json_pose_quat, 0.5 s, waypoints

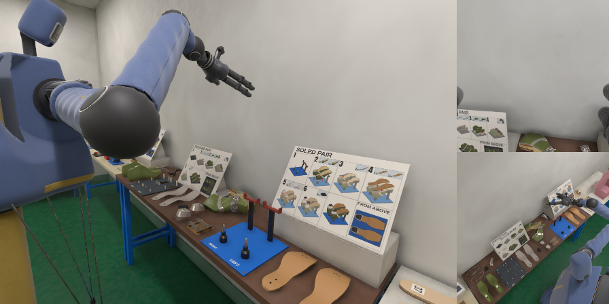R 505 -627 630, 93 -7 -36, -16 -96 -23, 152, tips 0 -92 177, 15 90 178, -15 90 178. Base. Camera -368 -1099 537, 86 47 -19, 49 -87 3
{"arm": {"position": [0.505, -0.627, 0.630], "rotation": [0.050, -0.816, 0.130, -0.561], "gripper": 0.152, "thumb": [0.000, -0.092, 0.177], "index": [0.015, 0.090, 0.178], "middle": [-0.015, 0.090, 0.178]}, "base": [0.000, 0.000, 0.000]}

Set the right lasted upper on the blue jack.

{"arm": {"position": [0.601, -0.566, 0.491], "rotation": [0.183, -0.826, 0.334, -0.416]}}
